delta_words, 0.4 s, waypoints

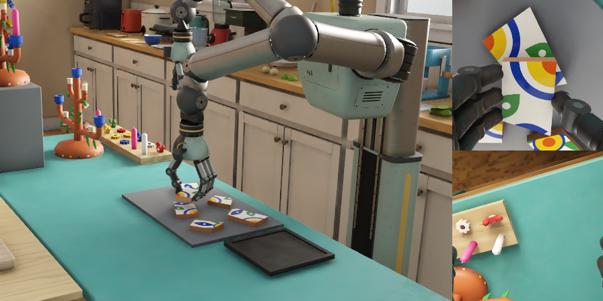R -123 355 1956, 0 100 0, 36 0 -93, 126, tips 0 -75 145, 23 74 147, 0 74 147, -23 74 147. L -75 538 1548, -1 100 0, -91 -1 41, 42, tips 0 30 145, 23 -29 146, 0 -29 147, -23 -29 147. Base. Camera 599, 1 27 96, 100 -3 0

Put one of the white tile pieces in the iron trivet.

R right 0 tipaway 0 L right 84 near 76 ccw 43 close 15t500490498i500506499m500505499r500506499 B500500500
